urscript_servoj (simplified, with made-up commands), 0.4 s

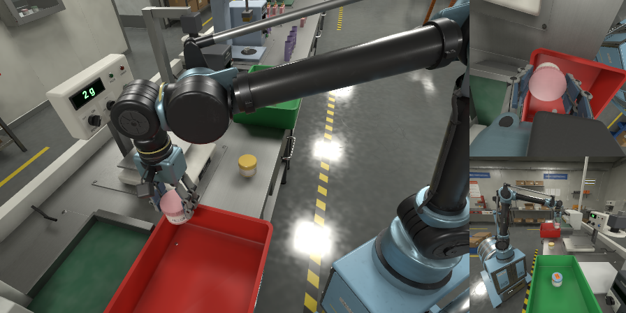R joints -64 13 100 -1 90 109, 543 579 166, 0 0 -100, -70 -71 0, 66. Camera 138 588 636, 68 -28 -67, -45 -89 -8
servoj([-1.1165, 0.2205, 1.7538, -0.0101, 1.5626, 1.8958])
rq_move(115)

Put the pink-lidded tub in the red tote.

servoj([-1.2555, 0.1812, 1.8619, -0.0033, 1.5668, 2.0340])
rq_move(125)
